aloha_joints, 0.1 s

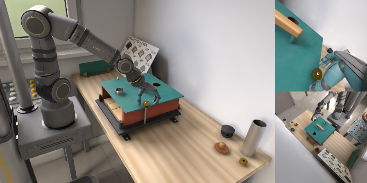R joints -31 -9 -57 130 -9 19 0, 414 -161 159, -1 0 -100, 94 -35 -1, 54, tips 9 2 104, 18 68 105, 3 69 105. Torso joints 515. Base. Camera 8 -748 601, 45 75 -48, 87 -50 4
[-0.549, -0.156, -1.003, 2.266, -0.153, 0.327, -0.008, 0.67, 0.009, 0.002, 0.104, 0.018, 0.068, 0.105, 0.003, 0.069, 0.105, 0.515, 0.000, 0.000, 0.000]

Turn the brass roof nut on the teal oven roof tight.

[-0.488, -0.190, -0.935, 2.294, -0.224, 0.331, 0.055, 0.60, 0.012, 0.009, 0.104, 0.018, 0.068, 0.105, 0.003, 0.069, 0.105, 0.515, 0.000, 0.000, 0.000]
